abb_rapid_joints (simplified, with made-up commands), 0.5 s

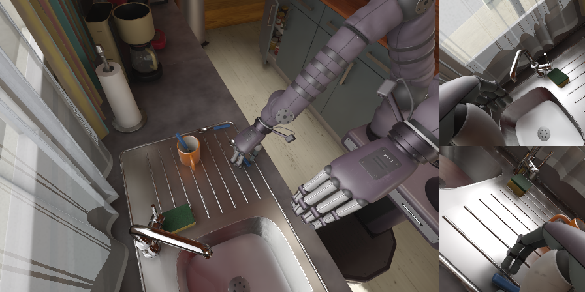R joints -15 30 -24 113 30 3 -45, 581 -265 888, -2 0 -100, 99 14 -2, 30, tips 15 20 140, 24 64 141, 6 64 140, -9 32 70, -22 32 62. L joints -40 17 -4 99 -46 51 56, 593 17 1208, 0 0 -100, -100 0 0, 114, tips 15 24 137, 21 -109 141, 4 -109 141, -13 -110 136, -28 -111 118. Torso joints 541. Camera 860 101 1608, -24 -53 -82, -92 38 3
T_ROB_R: MoveAbsJ [-15.5,30.2,-24.2,113.0,29.7,2.7,-45.5], v10, fine, tool0;
T_ROB_R: g_MoveTo 29.6;
T_ROB_R: Set_thumb [15.2,19.7,139.7];
T_ROB_R: Set_index [23.9,64.2,140.9];
T_ROB_R: Set_middle [6.5,64.5,140.5];
T_ROB_R: Set_ring [-8.9,32.4,69.7];
T_ROB_R: Set_little [-22.4,31.5,62.3];
T_ROB_L: MoveAbsJ [-40.0,17.4,-3.8,99.5,-46.5,50.8,56.2], v10, fine, tool0;
T_ROB_L: g_MoveTo 114.2;
T_ROB_L: Set_thumb [15.0,24.4,137.4];
T_ROB_L: Set_index [21.1,-109.2,140.6];
T_ROB_L: Set_middle [4.0,-109.3,140.5];
T_ROB_L: Set_ring [-12.6,-110.0,135.9];
T_ROB_L: Set_little [-28.1,-111.1,118.1];
Set_torso [541.3];

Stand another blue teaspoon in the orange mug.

T_ROB_R: MoveAbsJ [-13.7,30.5,-22.6,113.1,29.7,1.9,-46.0], v20, fine, tool0;
T_ROB_R: g_MoveTo 30.4;
T_ROB_R: Set_thumb [14.9,19.7,139.7];
T_ROB_R: Set_index [23.8,65.2,140.3];
T_ROB_R: Set_middle [6.5,64.7,140.6];
T_ROB_R: Set_ring [-8.9,32.4,69.8];
T_ROB_L: MoveAbsJ [-39.9,17.5,-3.8,99.3,-46.4,50.9,56.1], v10, fine, tool0;
